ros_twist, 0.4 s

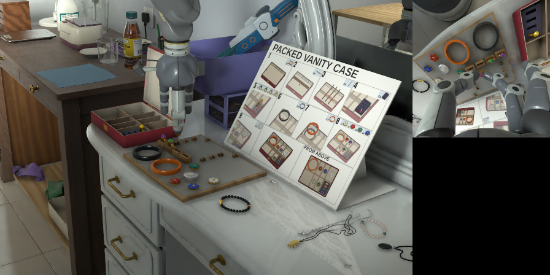R 595 171 104, 2 4 -100, 34 94 4, 7, tips 0 -16 176, 30 95 176, 0 14 178, -30 95 176. Camera 101 -1038 613, 39 83 -39, 91 -42 2

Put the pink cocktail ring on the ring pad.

twist: {linear: {x: -0.046, y: 0.048, z: 0.000}, angular: {x: 0.00, y: 0.00, z: -0.03}}
gripper: {position: 0.000}
thumb: {thumb_x: 0.000, thumb_y: 0.000, thumb_z: 0.000}
index: {index_x: 0.000, index_y: 0.000, index_z: 0.000}
middle: {middle_x: 0.000, middle_y: 0.000, middle_z: 0.000}
ring: {ring_x: 0.000, ring_y: 0.000, ring_z: 0.000}
